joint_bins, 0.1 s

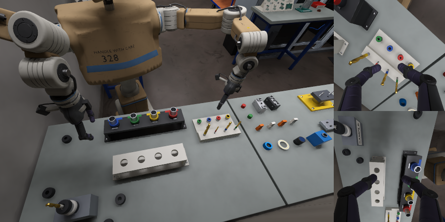R joints 135 16 -123 88 -74 43 -11, 417 -209 292, 0 0 -100, -97 23 0, 52, tips 0 -35 146, 0 34 146. L joints 104 47 -100 78 -84 16 60, 454 362 166, 6 -17 -98, -46 87 -18, 35, tips 0 26 146, 0 -26 146. Torso joints 549. Base. Camera 752 -92 738, -53 27 -81, 43 90 2

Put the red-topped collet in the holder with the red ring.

128 128 128 128 128 128 128 106 128 128 128 128 128 128 128 121 108 124 141 129 129 70 128 128 128 128 128 128 128 128 128 128
